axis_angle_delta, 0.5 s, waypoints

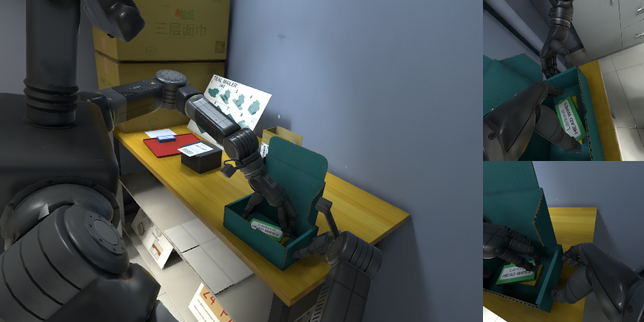R 549 -84 49, -20 65 -73, 97 24 -5, 64, tips 15 8 124, 21 87 125, 4 86 125, -12 87 121, -27 90 109. L 497 28 57, 0 0 -100, -60 80 0, 96, tips 15 15 122, 20 -104 125, 4 -109 124, -12 -110 120, -28 -107 100. Base. Camera 93 -500 549, 45 78 -43, 88 -46 10

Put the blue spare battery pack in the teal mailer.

right position: 0.0 0.0 0.0; gripper: 6.4; thumb: 0.0 0.0 0.0; index: 0.0 0.0 0.0; middle: 0.0 0.0 0.0; ring: 0.0 0.1 0.0
left position: -2.0 2.4 12.1; rotation: 0.20 0.05 0.98 2.3; thumb: 0.0 0.0 0.0; index: 0.0 -0.4 -0.2; middle: 0.0 0.0 0.0; ring: 0.0 0.0 0.0; little: 0.0 0.1 0.0
base: 0.0 0.0 0.0
